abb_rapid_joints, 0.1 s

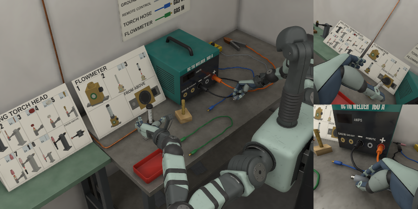R joints 134 57 -25 98 -45 -12 -23, 460 -385 36, 13 69 -71, 98 -17 2, 6, tips 13 25 105, 13 50 107, 5 37 54, -8 34 49. L joints 148 83 46 139 29 25 22, 491 200 296, 51 -83 -23, -83 -54 12, 81, tips 13 10 103, 18 -89 104, 3 -89 105, -11 -90 102. Torso joints 723. Base. Camera -298 1012 1322, 52 -56 -65, -76 -65 -6
T_ROB_R: MoveAbsJ [134.1,56.8,-25.5,98.1,-45.0,-12.3,-23.2], vmax, fine, tool0;
T_ROB_R: g_MoveTo 6.1;
T_ROB_R: Set_thumb [13.1,24.9,105.2];
T_ROB_R: Set_index [13.4,50.2,106.6];
T_ROB_R: Set_middle [5.4,37.0,54.2];
T_ROB_R: Set_ring [-8.2,34.4,48.9];
T_ROB_L: MoveAbsJ [148.4,83.4,45.7,138.6,29.5,25.5,21.6], vmax, fine, tool0;
T_ROB_L: g_MoveTo 80.6;
T_ROB_L: Set_thumb [12.6,10.3,103.3];
T_ROB_L: Set_index [17.8,-89.0,104.3];
T_ROB_L: Set_middle [3.4,-89.5,105.3];
T_ROB_L: Set_ring [-10.6,-90.1,102.1];
Set_torso [722.8];
Set_base [0.0,0.0,0.0];

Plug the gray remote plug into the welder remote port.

T_ROB_R: MoveAbsJ [141.3,51.6,-28.3,108.2,-41.5,-3.0,-19.0], vmax, fine, tool0;
T_ROB_R: g_MoveTo 0.0;
T_ROB_R: Set_thumb [13.6,37.4,101.6];
T_ROB_R: Set_index [15.1,37.6,102.5];
T_ROB_R: Set_middle [5.4,36.9,54.1];
T_ROB_R: Set_ring [-8.2,34.3,48.9];
